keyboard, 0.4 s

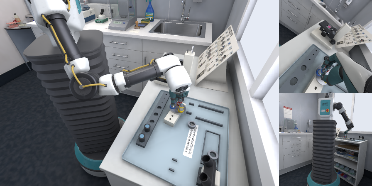R 151 478 499, 0 100 0, 42 0 91, 14, tips 14 32 124, 24 61 126, 6 61 125, -9 41 64, -21 39 58. Base. Camera 1382, -2 65 76, 100 3 0

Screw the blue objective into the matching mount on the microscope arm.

> a1 r1 e44 x14 middle 0 -1 -1 ring -1 0 -3 little 1 0 -1
